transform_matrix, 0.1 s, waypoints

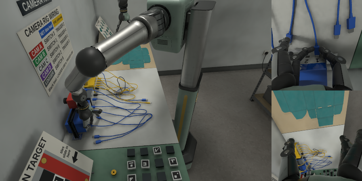R 515 -276 337, 0 1 -100, -91 -42 0, 126, tips 0 -76 145, 23 102 129, 0 74 147, -23 102 129. L 355 504 42, 0 -1 -100, -30 95 -1, 10, tips 0 14 144, 23 -79 145, 0 -13 146, -23 -78 144. Base. Camera -209 936 791, 38 -69 -62, -90 -44 -5
right matrix: 0.419 -0.908 -0.004 0.515 -0.908 -0.419 0.005 -0.276 -0.006 0.001 -1.000 0.337; gripper: 0.126; thumb: 0.000 -0.076 0.145; index: 0.023 0.102 0.129; middle: 0.000 0.074 0.147; ring: -0.023 0.102 0.129
left matrix: -0.953 -0.302 0.003 0.355 -0.302 0.953 -0.014 0.504 0.002 -0.014 -1.000 0.042; gripper: 0.010; thumb: 0.000 0.014 0.144; index: 0.023 -0.079 0.145; middle: 0.000 -0.013 0.146; ring: -0.023 -0.078 0.144
base: 0.000 0.000 0.000

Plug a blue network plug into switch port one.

right matrix: 0.415 -0.910 -0.006 0.516 -0.910 -0.415 0.007 -0.276 -0.009 0.003 -1.000 0.337; index: 0.023 0.103 0.129; ring: -0.023 0.103 0.129
left matrix: -0.951 -0.308 0.008 0.368 -0.308 0.951 -0.011 0.507 -0.004 -0.013 -1.000 0.044; gripper: 0.000; thumb: 0.000 -0.010 0.131; index: 0.023 -0.078 0.145; middle: 0.000 0.022 0.124; ring: -0.023 -0.078 0.145
